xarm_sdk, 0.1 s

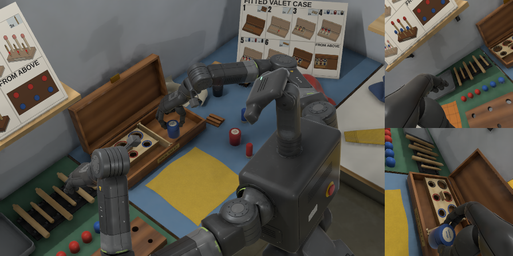R 536 -121 120, -1 0 -100, 82 58 -1, 36, tips 15 20 124, 24 71 126, 6 71 126, -10 43 56, -22 42 51. L 381 387 357, 0 0 -100, -100 0 0, 96, tips 15 12 123, 21 -106 124, 4 -106 125, -13 -107 122, -28 -104 102. Base. Camera -424 986 1496, 45 -57 -69, -81 -58 -5
right.set_servo_cartesian([535.5, -121.2, 120.3, -179.6, -0.3, 125.2])
right.set_gripper_position(322)
right.move_thumb(14.9, 19.7, 124.3)
right.move_index(23.7, 71.0, 125.5)
right.move_middle(6.2, 70.9, 125.6)
right.move_ring(-10.4, 43.0, 55.8)
right.move_little(-21.7, 41.6, 51.2)
left.set_servo_cartesian([380.6, 387.4, 356.6, 179.9, -0.1, -90.0])
left.set_gripper_position(850)
left.move_thumb(15.0, 12.0, 123.1)
left.move_index(21.1, -105.7, 124.2)
left.move_middle(4.0, -106.2, 125.3)
left.move_ring(-12.6, -106.9, 121.5)
left.move_little(-28.2, -104.4, 102.2)
base.move(0.0, 0.0, 0.0)

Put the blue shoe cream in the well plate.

right.set_servo_cartesian([573.1, -105.9, 122.2, -179.8, 0.1, 123.7])
right.set_gripper_position(190)
right.move_thumb(15.4, 34.1, 121.4)
right.move_index(22.7, 64.2, 124.2)
right.move_middle(6.2, 62.9, 123.3)
right.move_ring(-10.6, 43.3, 55.5)
right.move_little(-21.3, 41.5, 51.2)
left.set_servo_cartesian([380.6, 387.4, 356.5, 179.9, -0.1, -90.0])
